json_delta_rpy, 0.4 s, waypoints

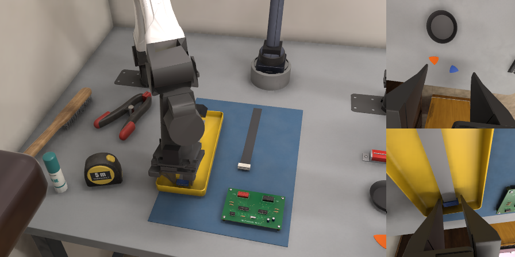R 392 -124 18, 30 3 -95, -6 100 1, 33. L 397 297 125, 0 -1 -100, 4 100 -1, 75. Camera 936 73 675, -71 -22 -67, -25 97 -5

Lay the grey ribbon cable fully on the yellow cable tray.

{"right": {"position": {"x": -4.6, "y": -1.9, "z": 40.8}, "rotation": {"roll": 0.1, "pitch": -0.2, "yaw": 0.0}, "grip": 0.87}}
